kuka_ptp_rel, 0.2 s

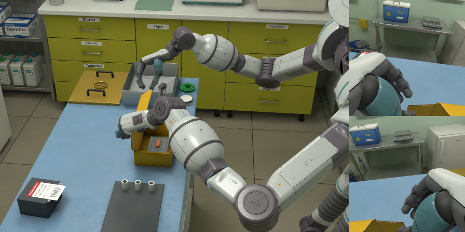R joints 49 38 -14 98 49 -73 51, 804 -293 215, 15 57 -81, 95 -32 -5, 26, tips 21 35 153, 29 81 155, 6 81 155. L joints 71 36 -56 101 41 -65 87, 808 36 211, 14 -58 -80, -95 -31 6, 26, tips 21 -35 154, 30 -81 155, 5 -81 155. Torso joints 534. Base. Camera 511 1496 1247, 8 -83 -55, -100 -10 0

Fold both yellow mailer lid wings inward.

R: PTP_REL {A1 -0.05, A2 -1.17, A3 -0.83, A4 -1.14, A5 -0.37, A6 0.72, A7 -0.33}
R: GRIP(17.3)
R: SET_thumb({thumb_x 0.1, thumb_y 4.6, thumb_z 0.0})
R: SET_index({index_x 0.0, index_y -5.8, index_z 0.1})
R: SET_middle({middle_x 0.3, middle_y -6.0, middle_z 0.0})
L: PTP_REL {A1 -0.59, A2 -1.44, A3 -0.50, A4 -1.45, A5 -1.38, A6 0.76, A7 0.13}
L: GRIP(15.4)
L: SET_thumb({thumb_x -0.2, thumb_y -5.9, thumb_z 0.0})
L: SET_index({index_x 0.0, index_y 6.0, index_z 0.0})
L: SET_middle({middle_x 0.0, middle_y 6.0, middle_z 0.0})
